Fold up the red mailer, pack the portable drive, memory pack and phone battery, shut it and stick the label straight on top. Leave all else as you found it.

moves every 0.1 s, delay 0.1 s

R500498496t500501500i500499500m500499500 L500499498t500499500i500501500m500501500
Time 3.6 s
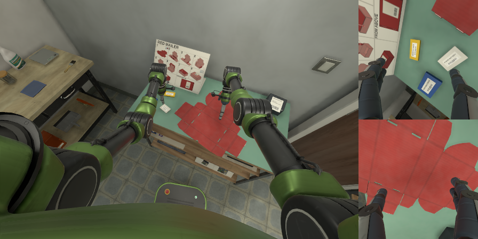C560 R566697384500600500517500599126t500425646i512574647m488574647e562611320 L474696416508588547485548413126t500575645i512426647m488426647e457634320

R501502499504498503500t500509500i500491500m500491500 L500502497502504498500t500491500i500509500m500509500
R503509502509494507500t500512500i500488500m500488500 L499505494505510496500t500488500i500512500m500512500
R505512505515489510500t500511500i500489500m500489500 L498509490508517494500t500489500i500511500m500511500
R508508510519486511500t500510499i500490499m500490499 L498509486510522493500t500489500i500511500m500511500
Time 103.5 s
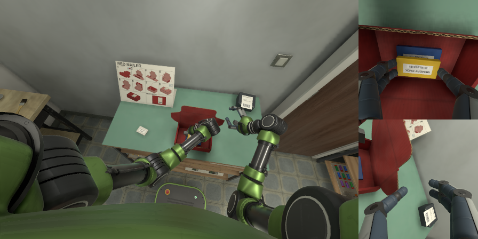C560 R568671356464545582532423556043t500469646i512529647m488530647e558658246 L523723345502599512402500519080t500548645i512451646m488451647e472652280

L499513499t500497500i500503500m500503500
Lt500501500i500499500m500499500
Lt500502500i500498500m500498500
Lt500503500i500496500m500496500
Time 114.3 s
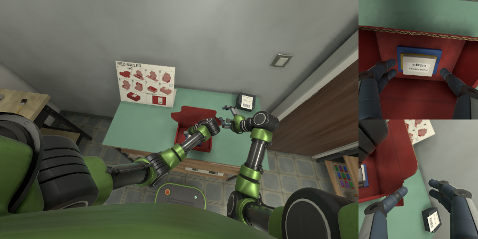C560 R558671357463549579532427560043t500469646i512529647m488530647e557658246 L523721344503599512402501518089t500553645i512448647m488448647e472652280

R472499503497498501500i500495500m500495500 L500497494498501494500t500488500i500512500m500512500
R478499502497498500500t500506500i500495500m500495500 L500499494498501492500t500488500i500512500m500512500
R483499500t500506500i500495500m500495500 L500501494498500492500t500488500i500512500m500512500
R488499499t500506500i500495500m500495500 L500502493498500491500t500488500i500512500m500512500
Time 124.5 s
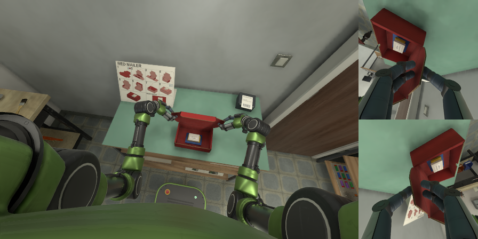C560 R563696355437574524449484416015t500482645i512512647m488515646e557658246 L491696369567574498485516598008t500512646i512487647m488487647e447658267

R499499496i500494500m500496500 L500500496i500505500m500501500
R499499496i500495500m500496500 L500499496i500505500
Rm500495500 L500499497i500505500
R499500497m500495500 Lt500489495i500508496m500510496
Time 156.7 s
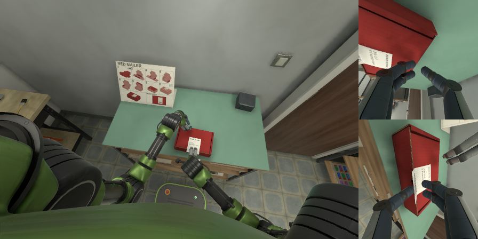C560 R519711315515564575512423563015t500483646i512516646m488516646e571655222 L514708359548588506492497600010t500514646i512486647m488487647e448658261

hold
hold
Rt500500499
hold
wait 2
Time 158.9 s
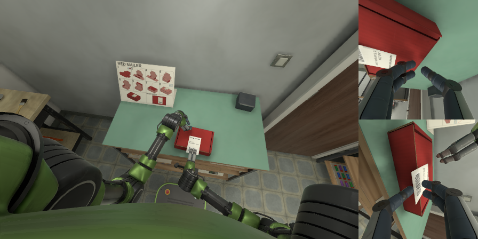C560 R518716315521542588510409541016t500482646i512516646m488516646e576655224 L514708359548588506492497600010t500514646i512486647m488487647e448658261

hold
Rt500501500
hold
hold
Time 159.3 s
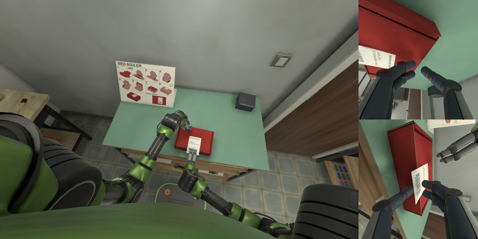C560 R519716315521542588509409541016t500483646i512516646m488516646e576655224 L514708359548588506492497600010t500514646i512486647m488487647e448658261

Rt500506500i500495500m500495500 L494502491
R500499498 L489504484
Rt500505500 L486507478
R499499497t500505500i500495500m500495500 L487508479
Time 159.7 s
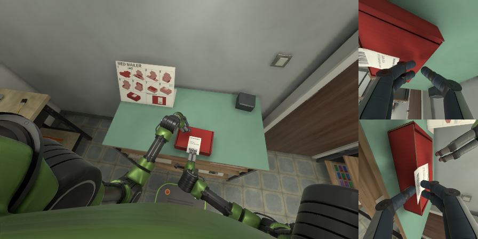C560 R518716315521542588509409541009t500487646i512513647m488513647e576655224 L512709356547588506492497600010t500514646i512486647m488487647e446659259

Rt500505500i500495500m500495500 L491509485
R500500498t500506500i500495500m500495500 L495509491
Ri500495500m500495500 L498510496
Rt500505497i500496498m500496498 L499510497
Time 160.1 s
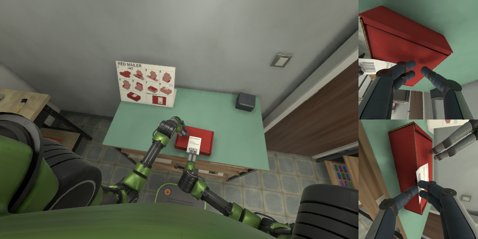C560 R519716314521542588509409541000t500492646i512508647m488508647e577655224 L509712351548588506492497600010t500514646i512486647m488487647e444658254

Rt500511494i500492496m500492496 L500507498
Rt500515491i500489494m500489494
hold
Rt500515492i500488494m500488494
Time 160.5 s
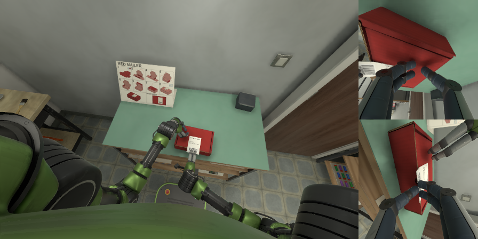C560 R519716315521542588509409541000t500494645i512507646m488507646e576655224 L508714351548588506492497600010t500514646i512487646m488487647e443658253

hold
hold
R500494501495500501500m500488495 Li500499501
R500489503489500503500
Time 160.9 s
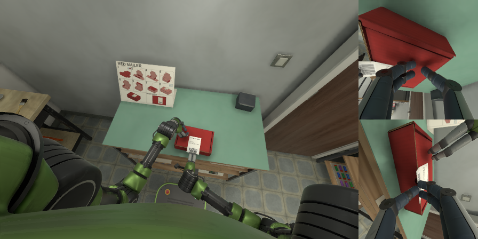C560 R519716315521542588509409541000t500494645i512507646m488507646e576655224 L508714351548588506492498600010t500514646i512487646m488487647e443658253

R500485505486500504500
R500485505486500503500
R501485505488500503500 Li500498501
R501485506489500502500 Li500498502
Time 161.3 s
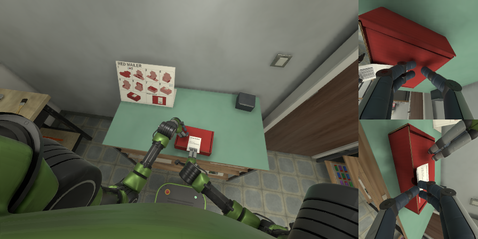C560 R519711316519556580513417555000t500494645i512507646m488507646e573655223 L508714351548588506492497600010t500514646i512487646m488487647e443658254

R501486507492500502500
R501487507 Li500498502
R502487508
R502488508499500500500
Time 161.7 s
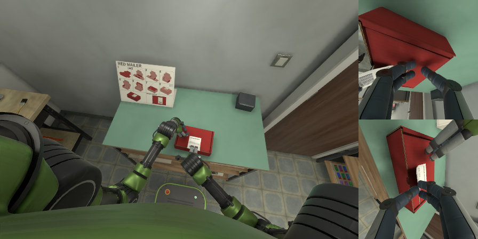C560 R519707318518564575514423562000t500494645i512507646m488507646e570656223 L508714351548588506492497600010t500514646i512487646m488487647e443658253

hold
Li500497502
R500499500
hold
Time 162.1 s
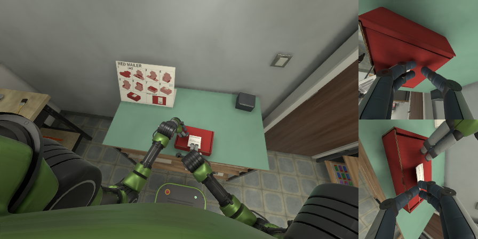C560 R520704320518564574514424563000t500494645i512506646m488507646e568656224 L508714351548588506492497600010t500514646i512487646m488487647e443658254

hold
R501492506
R502485513 L499502500
R503480517500501500500 L496494504
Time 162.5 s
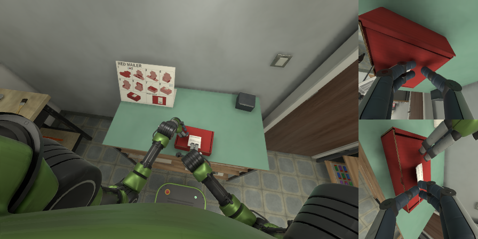C560 R520703321518564575514423563000t500494645i512506646m488507646e568656224 L508714351548588506492497600010t500514646i512487646m488487647e443658254

R503480518 L493485509i500496502
R503481520501502500500 L492481518i500498501
R504483523t500513494m500487494 L492483526i500501499
R505487526 L495488530
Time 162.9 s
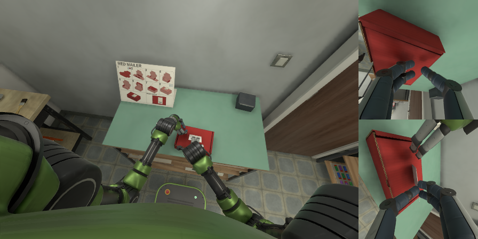C560 R521696328518564574515423562000t500494645i512506646m488507646e564657227 L506709354548588506492497600011t500514646i512484648m488487647e444658254

R506491527500501500500 L497492529i500502499
R505498521 L502495520i500501499
R502505512 L506498509
R499513500 L510500500
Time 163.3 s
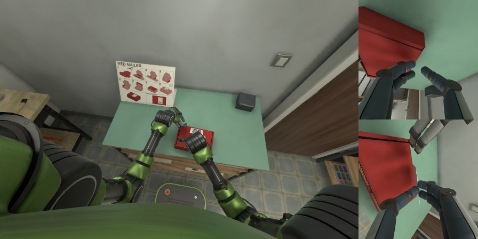C560 R523694336519564574516423562000t500494645i512506646m488506646e559658232 L506707364548588506492498600010t500514646i512486647m488487647e448658262

R498517492 L513500496
R497518486 L513500495
R497518484 L514500495
R497518485 L513501496
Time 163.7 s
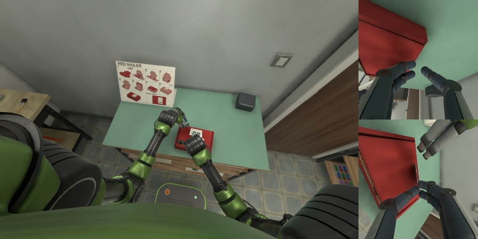C560 R522699334519564574516423562000t500494645i512506646m488506646e560658232 L510707363548588506492497600010t500514646i512487646m488487647e449658264

R497516487 L512501497
R498511491 L509501497
hold
hold
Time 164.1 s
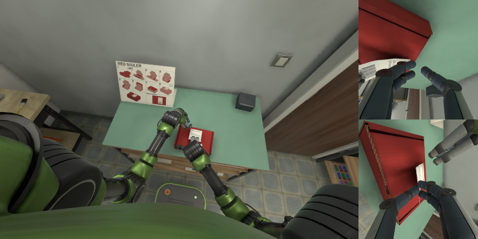C560 R521705330519564574516423562000t500494645i512506646m488506646e562658229 L514708362547588506492497600010t500514646i512487646m488487647e449658264

hold
hold
R499505497 L501499496492491501500
R498510495 L503499493484482502500
R497514494 L505499491477476503500
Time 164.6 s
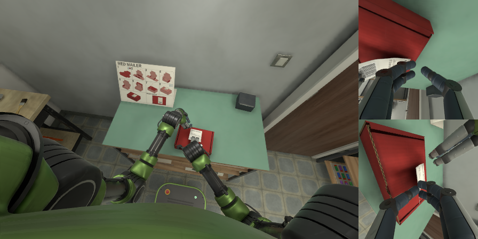C560 R521705330519564574516423562000t500494645i512506646m488506646e562658229 L514708362547588505489499599010t500514646i512487646m488487647e450658265

R497515495 L506499491476475504500
R498515496500501500500 L506499490475475504500
R499515496 L505499490475475504500
R500510497 L505499490475475504500
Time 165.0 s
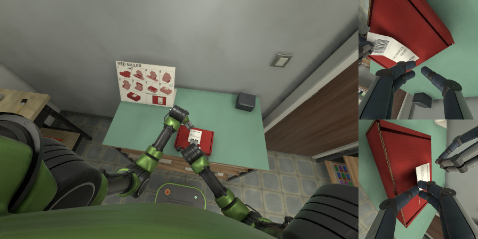C560 R520710329520564574516423562000t500494645i512506646m488506646e563658228 L516708358544590494460526588010t500514646i512487646m488487647e454657272

L505499490476475504500
L505499490476475504500
L505499490476475504500
L504499491476476503500
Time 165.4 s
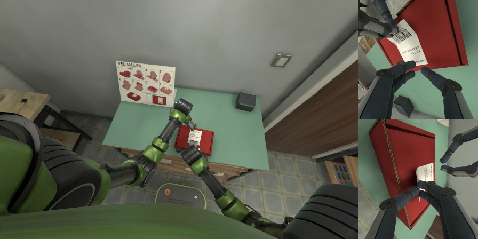C560 R520713328520564574516423562000t500494645i512506646m488506646e563658228 L518708355544588481435546561010t500514646i512487646m488487647e460655281

L505500490478478503500
L505502486481481503500
L506504482485485503500
L506508477490490501500
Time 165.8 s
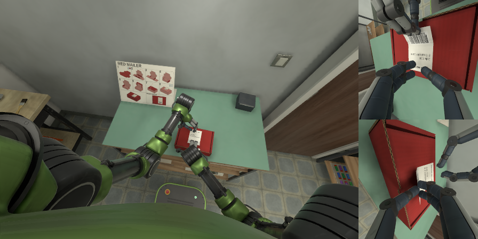C560 R520713328520564574516423562000t500494645i512506646m488506646e563658228 L519708352547583471422555530010t500514646i512487646m488487647e464652288

L506510476
L504513481
L503512490
L501513497
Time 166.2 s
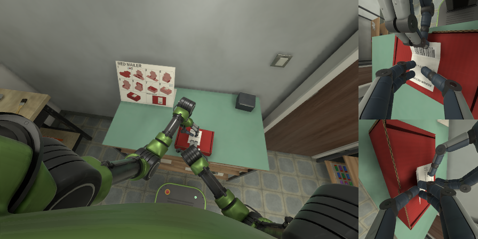C560 R520713328520564574516423562000t500494645i512506646m488506646e563658228 L522711344550581467418556514010t500514646i512487646m488487647e463653286

L500512499
L500509500
L500506499t500504501
Lt500507502
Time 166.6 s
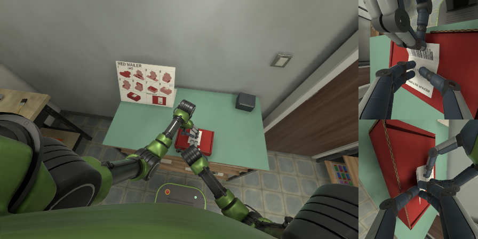C560 R521713328520564574516423562000t500494645i512506646m488506646e563658228 L522715343550580467418556514005t500509643i512487646m488487647e463653286

Lt500509503
Lt500510504
Rt500510495i500491496m500490495 Lt500511505
R500499500t500503499i500497499m500496499 L501504499t500513505
R500498500t500499500i500501500m500501500 L501506499t500514505
R500496501t500498500i500502500m500502500 L500507499t500515505
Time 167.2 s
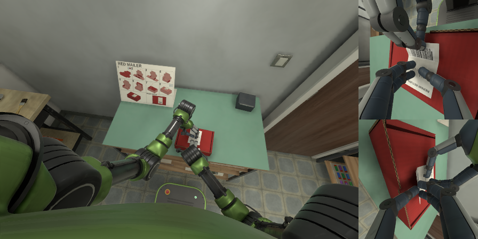C560 R521713329520564574516423562000t500493645i512507646m488507646e563658229 L522715343550580467418556514005t500509643i512487646m488487647e464653286

R500496501t500497500i500504500m500504500 L500508499t500516506
R500496501t500496500i500505500m500505500 Lt500517506
R500496500t500492499i500506500m500507500 Lt500519507
R500496500t500492499i500505500 Lt500521507
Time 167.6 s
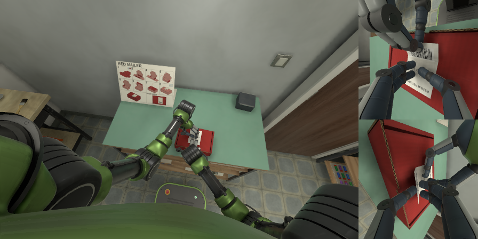C560 R521712329520564574516423562005t500488646i512510646m488511646e563658229 L522715344550580467418556514004t500508643i512487646m488487647e464653287

R499495498t500494499 Lt500522507
R499495496t500497499 Lt500524507
R498496493 Lt500525507
R498496492t500502499 Lt500526508
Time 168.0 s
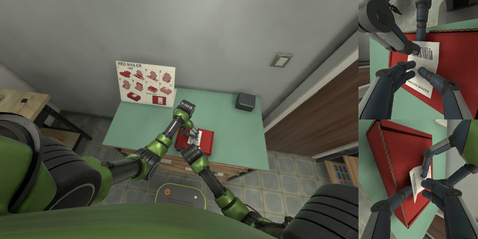C560 R521711329520564574517423562018t500479646i512514646m488515646e563658229 L522715343550580467418556514004t500508643i512487646m488487647e463653286

R498495490t500504499 L501508499t500528508
Rt500503500 Lt500529508
L501509499500500501500t500529507
Lt500530507
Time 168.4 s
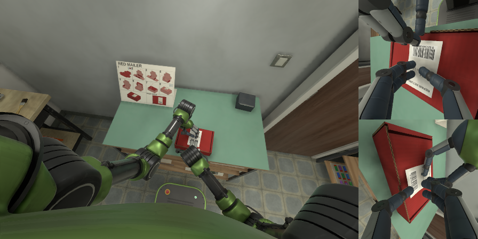C560 R520709327520564574516423562015t500482645i512515646m488515646e564657229 L522715344550580468419556514006t500510644i512487646m488487647e464653287

L500510499t500531506
Lt500532506
hold
Lt500533506
R500501502 Lt500533506
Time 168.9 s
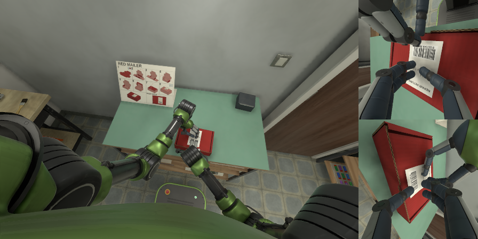C560 R520709327520564574517423562015t500483645i512515646m488515646e564657229 L522714344550581468419556514007t500511644i512487646m488487647e464653287

R500501503 Lt500534506
hold
Lt500535505
hold
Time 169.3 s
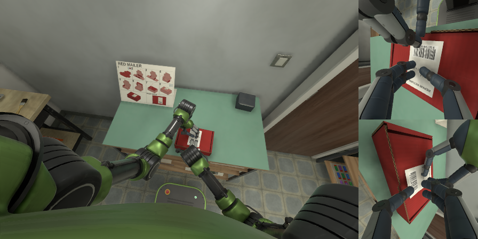C560 R520710327520564574517423562015t500483645i512515646m488515646e564657229 L522714344550581468419556514007t500511645i512487646m488487647e464653287

Lt500536505
hold
R498501493i500501500m500501500 L499507499
R494502478 L501499500
R491505466 L503493503
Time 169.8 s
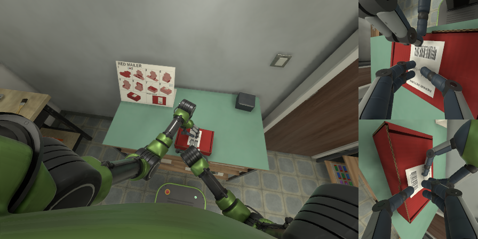C560 R520710326520564574517423562015t500483645i512515646m488515646e564657228 L523714344550580468419556514010t500514645i512487646m488487647e464653287

R490508462 L505491508
R493516469501499500500 L506493514t500526503
R496529482 L509498521t500518502
R500537495502499499500 L509503522t500510501
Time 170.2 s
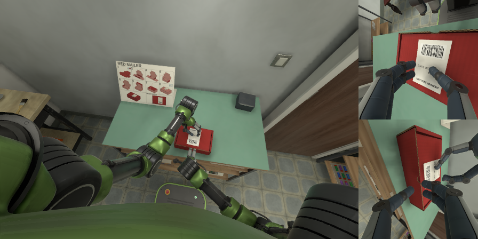C560 R517713314520563575516423561016t500483645i512515646m488516646e570656225 L525710347549581467418556514029t500533649i512487646m488487647e465651289

R502540502502499499500 L508508519t500503501
R503531507 L505513512t500498500
R504519510501499500500 L504517507t500496500
R503507511 L502517499t500497500
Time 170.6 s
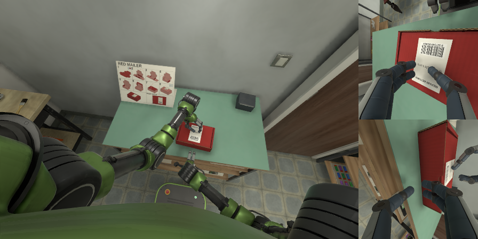C560 R518726314520562576515421560016t500483645i512515646m488516646e571656225 L528711353549581467418555514023t500527648i512487646m488487647e469648295

L500514490t500499501
L498510482t500502501
L497508476
L495506475t500507503
